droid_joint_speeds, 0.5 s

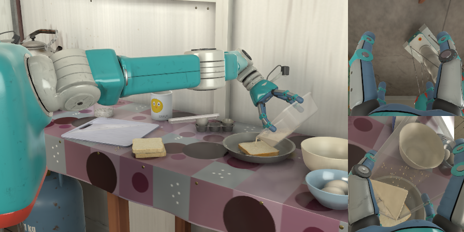R joints 49 82 -51 44 49 -101 -142, 299 -831 116, -55 -50 -67, -46 85 -25, 110, tips 0 -68 124, 89 0 112, 0 55 125, -92 0 111. L joints 106 22 -67 81 -78 99 -7, 418 -33 229, 0 0 -100, 0 -100 0, 126, tips 0 73 123, 73 0 123, 0 -73 123, -73 0 123. Torso joints 377. Camera -739 -350 456, 95 -15 -29, -16 -99 -1

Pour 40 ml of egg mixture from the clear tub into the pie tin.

[-0.08, 0.09, 0.16, -0.07, 0.26, 0.11, -0.14, 0.25, 0.000, 0.000, 0.000, 0.000, 0.000, 0.000, 0.000, 0.000, 0.000, 0.000, 0.000, 0.000, 0.00, 0.00, 0.00, 0.00, 0.00, 0.00, 0.00, 0.00, 0.000, 0.000, 0.000, 0.000, 0.000, 0.000, 0.000, 0.000, 0.000, 0.000, 0.000, 0.000, 0.000]
